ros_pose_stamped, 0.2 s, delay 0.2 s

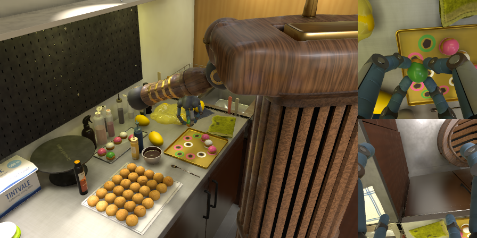R 426 -360 229, 0 0 -100, 4 100 0, 195, tips 0 -110 179, 109 0 179, 0 109 179, -109 0 179. L 644 260 111, -5 -5 -100, 6 -100 4, 37, tips 0 28 179, 29 0 179, 0 -28 179, -31 0 178. Base. Camera -861 521 1035, 85 -11 -51, -13 -99 0
right_pose: {position: {x: 0.4262, y: -0.3602, z: 0.2294}, orientation: {x: -0.022, y: -1.000, z: -0.001, w: 0.001}}
right_gripper: {position: 0.1954}
right_thumb: {thumb_x: 0.0000, thumb_y: -0.1096, thumb_z: 0.1789}
right_index: {index_x: 0.1094, index_y: 0.0000, index_z: 0.1790}
right_middle: {middle_x: 0.0000, middle_y: 0.1094, middle_z: 0.1790}
right_ring: {ring_x: -0.1094, ring_y: 0.0000, ring_z: 0.1790}
left_pose: {position: {x: 0.6444, y: 0.2602, z: 0.1113}, orientation: {x: 0.999, y: 0.030, z: -0.028, w: 0.023}}
left_gripper: {position: 0.0372}
left_thumb: {thumb_x: 0.0000, thumb_y: 0.0284, thumb_z: 0.1787}
left_index: {index_x: 0.0293, index_y: -0.0002, index_z: 0.1789}
left_middle: {middle_x: -0.0003, middle_y: -0.0284, middle_z: 0.1790}
left_ring: {ring_x: -0.0310, ring_y: 0.0004, ring_z: 0.1781}
base: {forward: 0.0000, left: 0.0000, turn_left: 0.000}

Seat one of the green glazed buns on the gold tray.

right_pose: {position: {x: 0.4261, y: -0.3607, z: 0.2289}, orientation: {x: -0.022, y: -1.000, z: -0.001, w: 0.001}}
left_pose: {position: {x: 0.6456, y: 0.2137, z: 0.0459}, orientation: {x: 0.999, y: 0.027, z: -0.025, w: 0.026}}
left_gripper: {position: 0.0224}
left_thumb: {thumb_x: 0.0000, thumb_y: 0.0251, thumb_z: 0.1775}
left_index: {index_x: 0.0233, index_y: -0.0003, index_z: 0.1764}
left_middle: {middle_x: -0.0009, middle_y: -0.0226, middle_z: 0.1768}
left_ring: {ring_x: -0.0263, ring_y: -0.0001, ring_z: 0.1762}
